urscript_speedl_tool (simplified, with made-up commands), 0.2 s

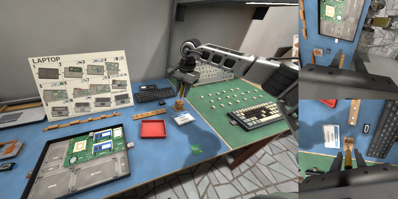R 163 318 447, 2 100 -1, -64 2 77, 36. L -350 228 67, 0 100 0, 30 0 -95, 37. Base. Head -17 39. Camera 423, 0 63 78, 100 0 0

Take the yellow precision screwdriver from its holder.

right: speedl(in_tool([0.000, 0.000, 0.000, 0.00, 0.00, 0.00]), a=5)
right: rq_move(171)
left: speedl(in_tool([0.000, 0.000, 0.000, 0.00, 0.00, 0.00]), a=5)
left: rq_move(170)
set_base([0.000, 0.000, 0.00])
set_head([0.00, 0.00])
